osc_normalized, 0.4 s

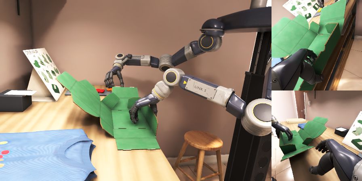R 540 -390 94, -15 59 -79, 86 48 20, 64, tips 15 7 124, 21 86 125, 4 87 125, -12 87 122, -28 89 109. L 496 -40 17, -4 -3 -100, -76 65 1, 59, tips 16 -11 124, 21 -83 125, 3 -87 124, -12 -78 122, -28 -80 109. Base. Camera 797 677 331, -32 -92 -23, -95 31 7

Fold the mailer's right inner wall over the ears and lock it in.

[0.163, 0.126, -0.110, 0.119, 0.301, -0.291, -0.35, 0.000, 0.000, 0.000, 0.000, 0.000, 0.000, 0.000, 0.000, 0.000, 0.000, 0.000, 0.000, 0.000, 0.000, 0.000, 0.000, 0.000, 0.000, 0.000, 0.000, 0.000, -0.17, 0.000, 0.000, 0.000, 0.000, 0.000, 0.000, 0.000, 0.000, 0.000, 0.000, 0.000, 0.000, 0.000, 0.000, 0.000, 0.000, 0.000, 0.000]
